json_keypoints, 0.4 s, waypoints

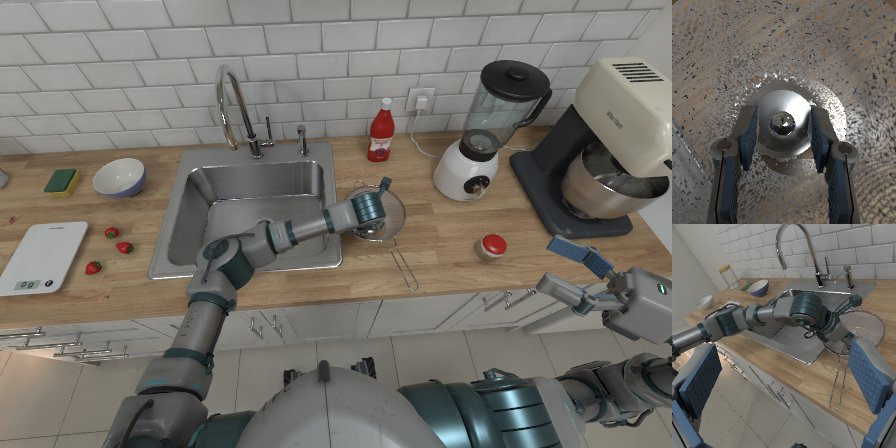R 213 -326 1284, 71 69 -13, 62 -71 -35, 96. L 527 -177 943, 43 -21 -88, -62 -78 -11, 40. Base. Camera 79 -15 1648, 54 -7 -84, -14 -99 0
{"right": {"points": [127.8, -408.3, 1300.5, 177.4, -284.7, 1304.4, 249.1, -366.6, 1264.2]}, "left": {"points": [475.4, -152.1, 1048.3, 508.0, -200.9, 939.3, 545.2, -154.0, 946.1]}, "base": [0.0, 0.0, 0.000]}

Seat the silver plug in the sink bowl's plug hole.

{"right": {"points": [127.6, -408.5, 1300.4, 177.2, -284.8, 1304.3, 248.9, -366.7, 1264.3]}, "left": {"points": [475.0, -151.8, 1048.3, 520.1, -184.6, 941.5, 532.5, -168.7, 943.8]}, "base": [0.0, -0.1, 0.000]}
